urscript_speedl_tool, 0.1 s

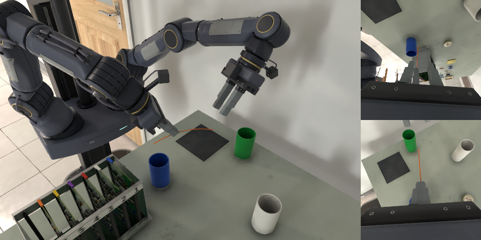R -26 462 527, 57 81 16, 31 -4 -95, 0. L 103 418 568, -51 80 -30, 34 -13 -93, 30. Camera 1479, -1 63 78, 100 1 0

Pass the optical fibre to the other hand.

speedl(in_tool([-0.001, 0.012, -0.006, -0.01, 0.01, 0.04]), a=5) # right
rq_move(255) # right
speedl(in_tool([-0.003, 0.003, 0.002, 0.00, 0.00, 0.00]), a=5) # left
rq_move(185) # left
